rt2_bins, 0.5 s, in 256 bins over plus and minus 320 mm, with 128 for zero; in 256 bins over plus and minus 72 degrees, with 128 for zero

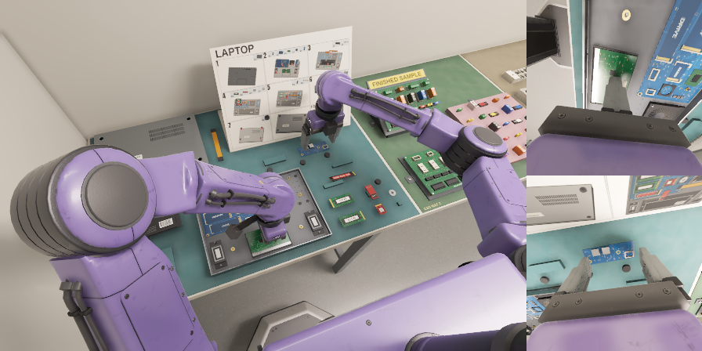R 595 -187 36, 0 0 -100, 1 -100 0, 86. L 361 63 25, 1 0 -100, 100 1 1, 0. Base. Camera 123 174 712, 50 -19 -84, -33 -95 2

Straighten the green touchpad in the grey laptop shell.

0 128 128 128 128 128 128 22 127 128 132 128 128 128 255 128 128 128
